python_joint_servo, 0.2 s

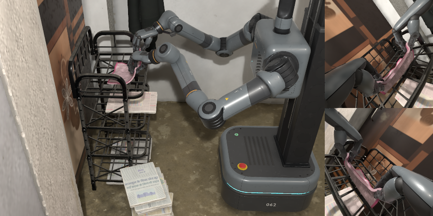R joints 24 38 -6 112 43 -64 6, 660 -231 683, 38 15 -91, 84 37 41, 0, tips 15 38 124, 24 52 125, 6 50 126, -13 48 121. L joints 56 31 -55 101 17 -61 55, 659 -68 678, 38 -16 -91, -83 37 -42, 0, tips 16 -36 124, 24 -51 125, 6 -51 126, -13 -47 121. Torso joints 283. Camera 468 1401 1544, 4 -80 -59, -100 -4 -1
right.servo_j([0.426, 0.661, -0.106, 1.960, 0.743, -1.125, 0.103])
right.gripper.move(0.000)
right.move_thumb(0.015, 0.038, 0.124)
right.move_index(0.024, 0.052, 0.125)
right.move_middle(0.006, 0.050, 0.126)
right.move_ring(-0.013, 0.048, 0.121)
left.servo_j([0.981, 0.536, -0.955, 1.764, 0.299, -1.066, 0.956])
left.gripper.move(0.000)
left.move_thumb(0.016, -0.036, 0.124)
left.move_index(0.024, -0.051, 0.125)
left.move_middle(0.006, -0.051, 0.126)
left.move_ring(-0.013, -0.047, 0.121)
torso.move(0.283)

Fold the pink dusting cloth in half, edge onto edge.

right.servo_j([0.322, 0.655, -0.095, 2.061, 0.694, -1.121, 0.136])
right.move_thumb(0.022, 0.078, 0.103)
right.move_index(0.022, 0.029, 0.114)
right.move_middle(0.006, 0.036, 0.118)
right.move_ring(-0.012, 0.048, 0.121)
left.servo_j([0.918, 0.539, -0.974, 1.852, 0.213, -1.129, 1.012])
left.move_thumb(0.022, -0.076, 0.104)
left.move_index(0.022, -0.027, 0.113)
left.move_middle(0.006, -0.037, 0.118)
left.move_ring(-0.012, -0.047, 0.120)
